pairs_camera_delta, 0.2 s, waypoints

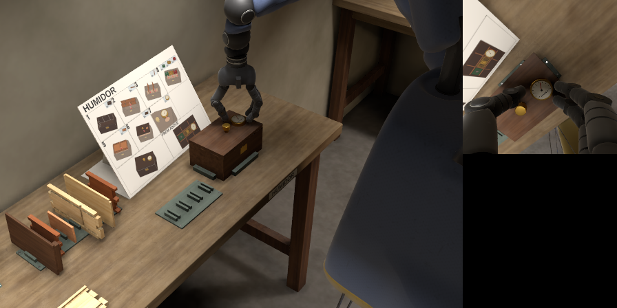R 17 -122 1849, 1 79 61, 99 -7 8, 52, tips 0 -38 177, 15 37 178, -15 37 178. Base. Camera 1175, 0 -79 -62

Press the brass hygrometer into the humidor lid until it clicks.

position x=-14 y=-8 z=-8 rotation rx=+0.4 ry=+0.0 rz=+0.0 grip=-1 thumb thumb_x=+0 thumb_y=+1 thumb_z=+0 index index_x=+0 index_y=+0 index_z=+0 middle middle_x=+0 middle_y=+0 middle_z=+0 | base forward=+0 left=+0 turn_left=+0.0
